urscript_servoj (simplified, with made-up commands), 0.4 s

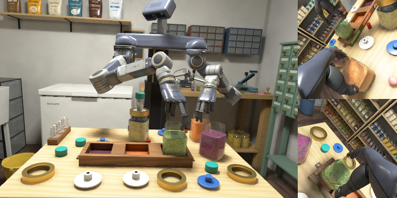R joints 13 69 -67 81 41 -79 39, 581 13 970, 1 0 -100, 94 33 1, 96, tips 15 -12 123, 24 103 125, 6 105 126, -10 41 60, -21 40 54. L joints 78 49 -86 130 51 -81 12, 380 174 935, 0 0 -100, -86 50 0, 76, tips 16 0 124, 24 -90 125, 6 -92 125, -10 -40 66, -22 -39 60. Torso joints 570. Base. Camera 1277 -132 1187, -98 6 -19, 5 100 5
right: servoj([0.2292, 1.2115, -1.1681, 1.4105, 0.7142, -1.3730, 0.6773])
right: rq_move(0)
right: set_thumb([0.015, -0.012, 0.123])
right: set_index([0.024, 0.103, 0.125])
right: set_middle([0.006, 0.105, 0.126])
right: set_ring([-0.010, 0.041, 0.060])
right: set_little([-0.021, 0.040, 0.054])
left: servoj([1.3531, 0.8610, -1.4979, 2.2751, 0.8842, -1.4193, 0.2075])
left: rq_move(54)
left: set_thumb([0.016, 0.000, 0.124])
left: set_index([0.024, -0.090, 0.125])
left: set_middle([0.006, -0.092, 0.125])
left: set_ring([-0.010, -0.040, 0.066])
left: set_little([-0.022, -0.039, 0.060])
set_torso([0.570])
set_base([0.000, 0.000, 0.0000])

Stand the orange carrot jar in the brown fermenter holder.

right: servoj([0.2503, 1.3389, -1.0804, 1.3780, 0.7938, -1.4857, 0.6640])
right: set_index([0.024, 0.106, 0.124])
right: set_middle([0.007, 0.106, 0.126])
right: set_ring([-0.010, 0.040, 0.064])
right: set_little([-0.022, 0.040, 0.057])
left: servoj([1.3494, 0.8632, -1.4929, 2.2757, 0.8869, -1.4211, 0.2096])
left: rq_move(93)
left: set_thumb([0.016, -0.014, 0.125])
left: set_index([0.023, -0.085, 0.125])
left: set_middle([0.006, -0.085, 0.125])
left: set_little([-0.022, -0.039, 0.059])
